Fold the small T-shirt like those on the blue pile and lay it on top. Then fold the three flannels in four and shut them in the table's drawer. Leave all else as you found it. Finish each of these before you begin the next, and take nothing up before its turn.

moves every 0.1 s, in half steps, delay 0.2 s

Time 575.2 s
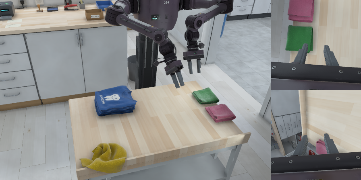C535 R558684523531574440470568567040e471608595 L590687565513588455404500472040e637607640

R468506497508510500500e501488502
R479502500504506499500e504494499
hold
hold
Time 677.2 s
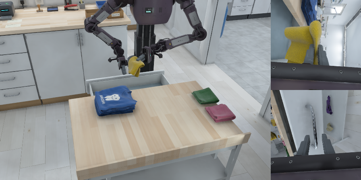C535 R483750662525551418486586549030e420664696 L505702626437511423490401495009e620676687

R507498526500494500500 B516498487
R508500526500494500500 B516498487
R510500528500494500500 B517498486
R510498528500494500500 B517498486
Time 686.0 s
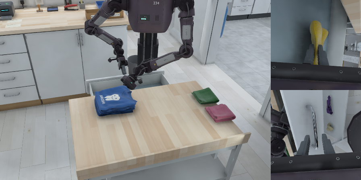C535 R483750661525550417486586548030e421665690 L475752598441557443441421483009e588685638

L508510504504500488500
L506506502502500492500
L502502500502500496500
hold
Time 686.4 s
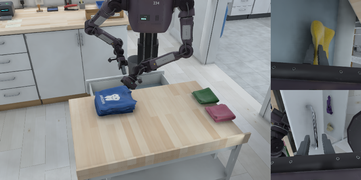C535 R483750661525550417486586548030e421665690 L477755599447564445433428481009e588685638

L502500502
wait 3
L500498500500500500529
L500496500
L498494500
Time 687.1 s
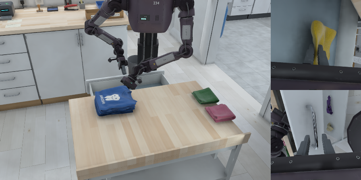C535 R483750661525550417486586548030e421665690 L478755599447565446432429480009e588685638

L496494498
L492492498
L494492498
L496492500
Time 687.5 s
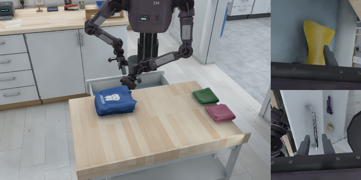C535 R483750661525550417486586548030e421665690 L476754599448566446432429480038e587685637

L498492500
L504492504
L512492506498500500503
L520494512
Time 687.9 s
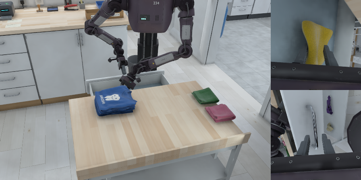C535 R483750661526550417486586548030e421665690 L476752599447566446432429480038e587685637

L524492513
L530490513
L536488515500500500504
L548476517500500502500
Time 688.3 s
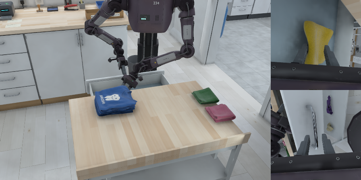C535 R483750661526550417486586548030e421666690 L480751600448565445432429480041e590684637

L560462519
L573446522498500504500
L577440524498500506500e582468498
L564448519498500506500
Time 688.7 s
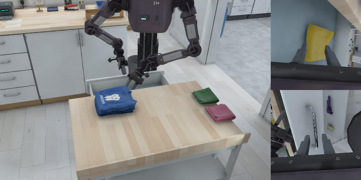C535 R483750661526550417486586548030e421666690 L493743605446564445433428481045e606681638

L546462513498500504500
L524478507
hold
hold
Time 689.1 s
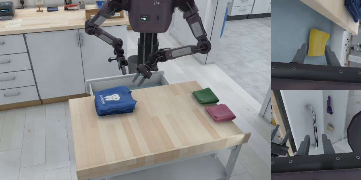C535 R483750661525550417486586548030e421665690 L504734608445562445435426481045e618675638

hold
hold
hold
L510494502498500502505
L522486503498500504500
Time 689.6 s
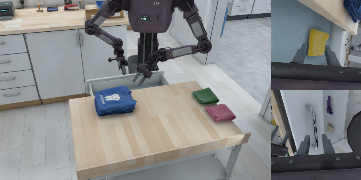C535 R483750661525550417486586548030e421665690 L504734608445562445435426481045e618676638

L540478507498500506500
L558470507498500508500
L572462508496500510500
L582456510496500512500
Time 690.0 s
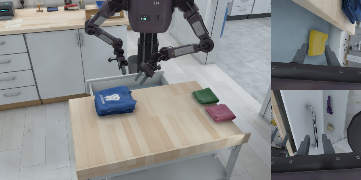C535 R483750661526550417486586548030e421665690 L508731609443560444437424482045e623673639

L592454512496500514500
L598454510494500514500
L600456510494500514500
L600460508496500514500
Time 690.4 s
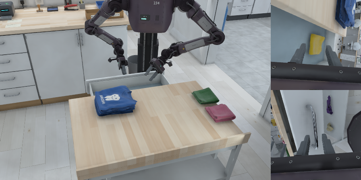C535 R483750661525550417486586548030e421665690 L526722611438554443444419484050e640659644

L596468506496500514500
L592476506496500512510
L590482504496500510500
L590488502498502508500
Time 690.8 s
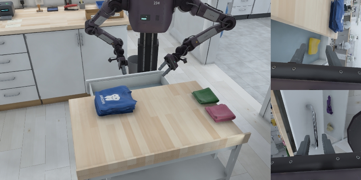C535 R483749661525550417486586548030e421665690 L548714612433545441453413486050e653636653

L592490498498502508500
L592490496498502508500
L596492496498502508500
L598492494498500508500
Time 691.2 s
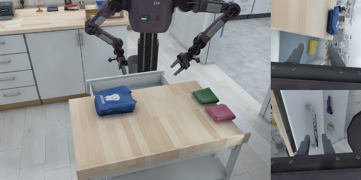C535 R483749661525550417486586548030e421665690 L571710612429539441460409488060e657616660

L596492490498500508500
L594492486498502508500
L592494482498502506500e500496510
L588494478498500506500e500502508
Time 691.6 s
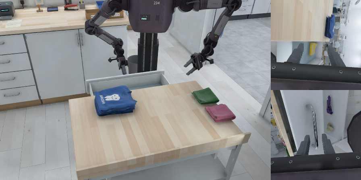C535 R483749661525550417486586548030e421665690 L592709611426534441465407490060e657609663

L581496474498500506500
L577500472498502506500
L575506460496500506500
L575514450498498506500
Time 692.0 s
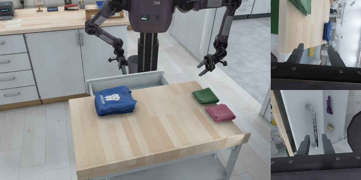C535 R483749661525550417486586548030e421665690 L611708606424530442470405491060e657611663

L573524442498500506500
L569530436498500506500
L555534437498500506500e475610465
L541534441496500506500e462616483
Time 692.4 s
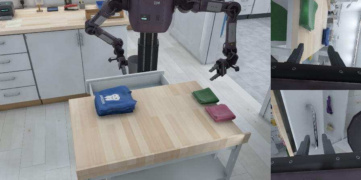C535 R483749661525550417486586548030e421665690 L628712594422525442474404493060e656627654

L523532449498498504500e462604493
L507528456498496504500e460584495
L497526458e464564495
L491526462500498504500e472546495
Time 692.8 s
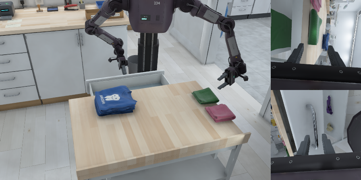C535 R483749661525550417486586548030e421665689 L636719582421521442478403494060e647649651

L491518470e482528494
L492512480e488516492
L494504488e494506496
Le500502500
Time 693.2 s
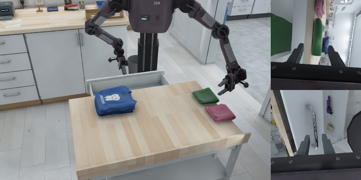C535 R483749661525550417486586548030e421665689 L635724574421519441481402494060e643657650

L498498502500500500500
hold
hold
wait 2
L498498500
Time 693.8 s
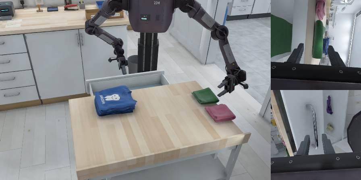C535 R483749661525550417486586548030e421665690 L634724573421519441481402494060e642657650

L496498500
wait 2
L492496496500500498500
L486496492500500496500e520470492
L480496486500500492500e530450487
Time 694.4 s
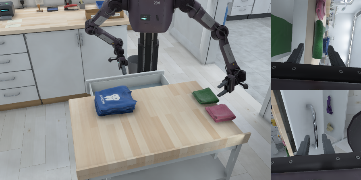C535 R483749661525550417486586548030e421665690 L634724573421519441481402494060e643656649

L478496485502500490500
L476496485504500490500
L476498489504500490500
L480500490502500492500
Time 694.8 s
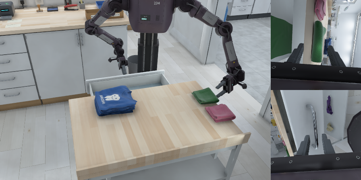C535 R483749661525550417486586548030e421666690 L630724570422523441476403494060e647648647

L482502490502500494500
L482502488502500496500
L482502488500500496500
L482504490500500496500
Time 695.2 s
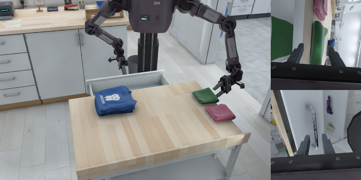C535 R483749661525550417486586548030e421666690 L625724567424529442470405492060e650639644

L484504494502500496500
L490502496
L492500496
hold
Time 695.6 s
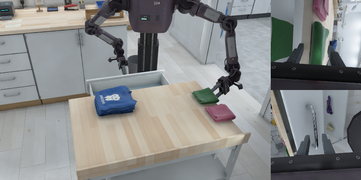C535 R483749661525550417486586548030e421666690 L622726565425532442468406491060e651638643

hold
hold
L498498502500500498490
hold
hold
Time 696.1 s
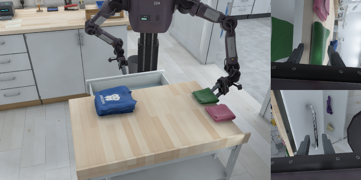C535 R483749661525550417486586548030e421666690 L621726564425532442467406491060e651638642

hold
hold
hold
L498498502500500500490
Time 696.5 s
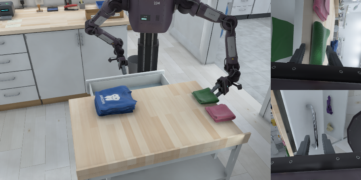C535 R483749661525550417486586548030e421666690 L621726564425532442467406491050e651637642

hold
hold
hold
L498498500500500500490
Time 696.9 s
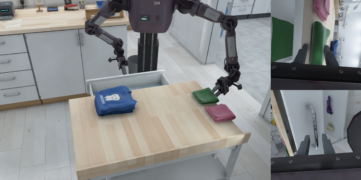C535 R483749661525550417486586548030e421666690 L621726564425532442467406490040e651637642

hold
hold
hold
hold
hold
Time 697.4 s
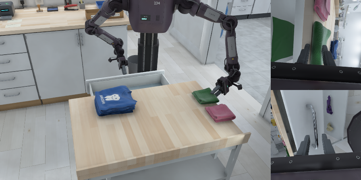C535 R483749661525550417486586548030e421666689 L622726565425533442467406490030e651637642

L496496500498500500490
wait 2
L496496500
L494494500498500502497
L494496500
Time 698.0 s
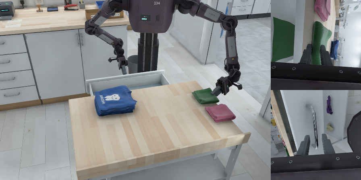C535 R483749661525550417486586548030e421666689 L622726565425532442467406491021e651637643

L494496500
L494496500500500500495
hold
hold
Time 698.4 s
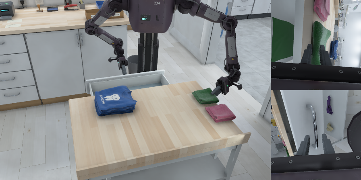C535 R483749661525550417486586548030e421665689 L622726565425532442467406491015e651637643

hold
L496498500500500502493
L494498500500500502493
L494498500500500500494
L494498500500500500494
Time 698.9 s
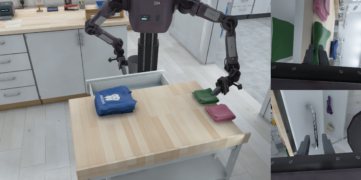C535 R483749661525550417486586548030e421666689 L622726565425532442467406491011e651637643

L494496500500500500495
L496496500500500500495
L496498500498500502495
L496498500
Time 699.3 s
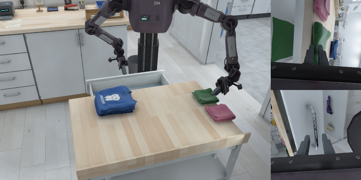C535 R483749661525550417486586548030e421666689 L622726565425533442466406490009e651637643

hold
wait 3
L496496500
L494492502498500504500
L494486502498502508500
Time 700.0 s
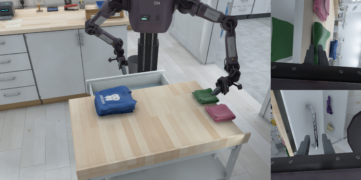C535 R483749661525550417486586548030e421666690 L622726565425532442467406491009e651638643

L498482504498502508500
L498478506496500510500
L498476508496500512500
L496474508496500512500
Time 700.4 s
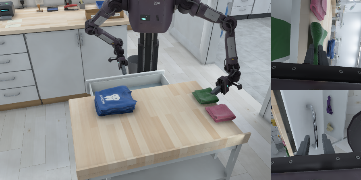C535 R483749661525550417486586548030e421666690 L621723565423527442472404492009e650639643

L496474508498500510500
L494472510498500510500
L490466510496500510500
L488462514496500510500
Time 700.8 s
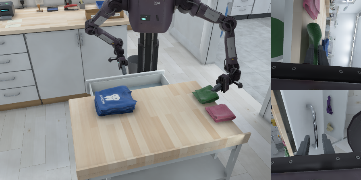C535 R483749661525550417486586548030e421666690 L621718566422520441480402494009e651639645

L486458516496500510500
L482456518496502510500
L482454518496502510500
L484458516496500508500
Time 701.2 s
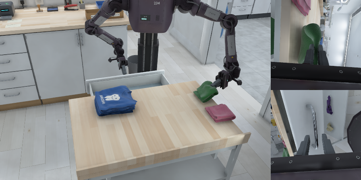C535 R483749661525550417486586548030e421666690 L619710569420513441487401496009e653635648

L484466514498500508500
L488474510498500506500
L492482508
L494490504
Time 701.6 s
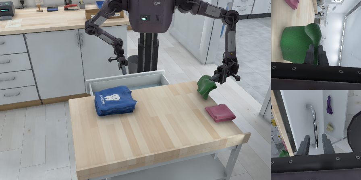C535 R483749661525550417486586548030e421666690 L616702572420508441492400497009e655630651

hold
hold
L498498502500500502500
hold
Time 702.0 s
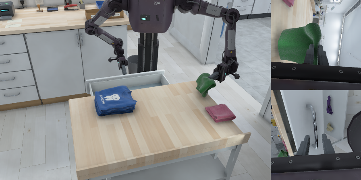C535 R483749661525550417486586548030e421666690 L615701573420507441493400498009e655629652

hold
hold
hold
hold
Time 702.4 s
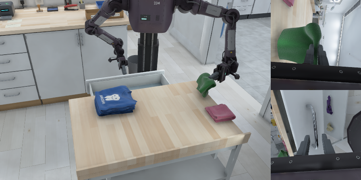C535 R483749661525550417486586548030e421666690 L615701573420507441493400498009e655629652

hold
hold
hold
hold
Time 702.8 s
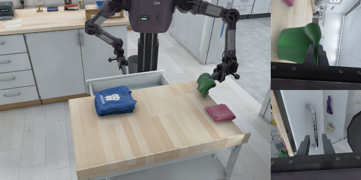C535 R483749661525550417486586548030e421666690 L615701573420507441493400498009e655629652

hold
hold
hold
hold
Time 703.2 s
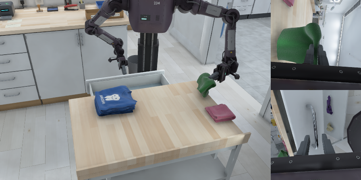C535 R483749661525550417486586548030e421666690 L615701573420507441493400498009e655629652

hold
hold
L488496508
L476494517
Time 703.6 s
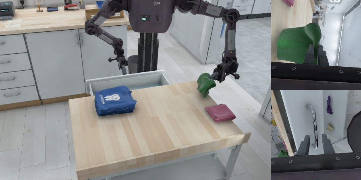C535 R483749661525550417486586548030e421666690 L615701573420507441493400498009e655629652

L463492529
L449488539
L435488550
L427488556
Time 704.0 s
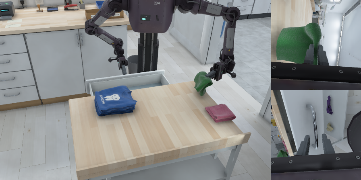C535 R483749661525550417486586548030e421666690 L608699578420507441493400498009e656625654

L423488558
L421490560500502500500
L423492556
L429494552
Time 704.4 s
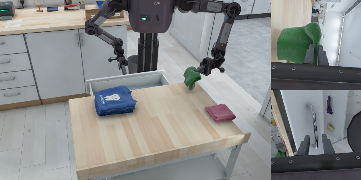C535 R483749661525550417486586548030e421666690 L594698589420507441493400498009e657620657

L431496550500500498500
L431500550
L431502550
L427504552500502498500
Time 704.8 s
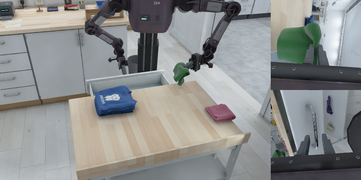C535 R483749661525550417486586548030e421666690 L576697602420508441491400497009e657619659

L427506552502502496500
L431508550502500496500
L437510543500500496500e494538484
L443510535502500496500
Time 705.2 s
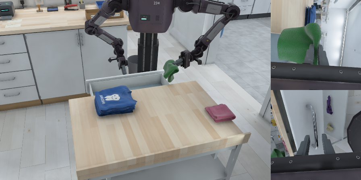C535 R483749661525550417486586548030e421666690 L561698613420511441489401497009e656625657

L455512525502500494500
L464514519502500494500
L474518513502502490500
L482524506504502486500
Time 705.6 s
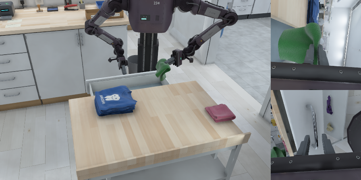C535 R483749661525550417486586548030e421666690 L552701618421515441485401496009e655631655

L486532500506500482500
L486538500507500478500
L488542502509500474500
L492542500509500470500
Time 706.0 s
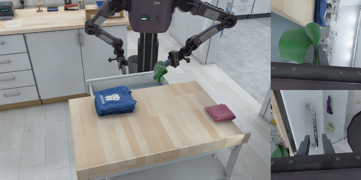C535 R483749661525550417486586548030e421666690 L547708620423528442472404492009e653636653

L494542500509500468500
L496542502509500468500
L498534502509500468500
L502528502509500468500
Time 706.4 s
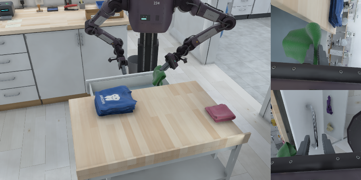C535 R483749661525550417486586548030e421666690 L546718620432548445451414486009e652639652

L504522504509500470500
L504516504509500470500
L508514502509500468500
L510512502509500468500e488516480
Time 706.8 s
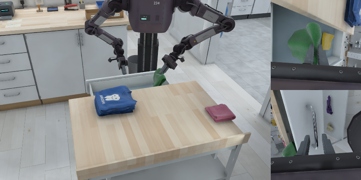C535 R483749661525550417486586548030e421666690 L546723620444564448434427481009e651641650

L510512504509500468500
L512510504509500468500
L514510504509500468500
L512508504509498468500
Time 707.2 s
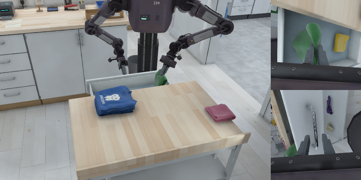C535 R483749661525550417486586548030e421665690 L548725621461579453419446477008e649644647

L512506506509498470500
L512506506509500470500
L512506504509500470500
L512508504509500468500
